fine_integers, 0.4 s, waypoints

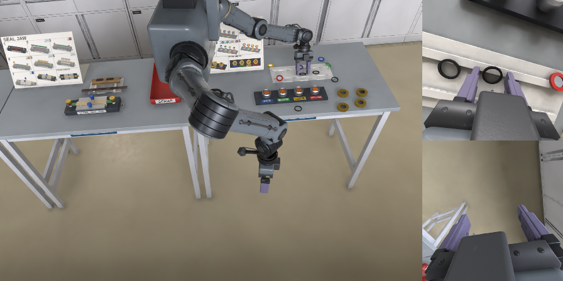R 322 -382 234, 0 0 -100, 0 -100 0, 94. L 524 503 24, 7 -37 -93, -96 -26 3, 50. Base. Camera 283 -1056 1265, -14 62 -77, 99 14 -6
32240,-38167,23399,-31413,-3,-2,9400,52361,50332,2416,22746,-17248,4110,4978,0,0,0

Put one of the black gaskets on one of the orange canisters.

32233,-38175,23402,-31414,-4,-1,9400,52366,50341,2423,22757,-17251,4098,3095,5,3,0
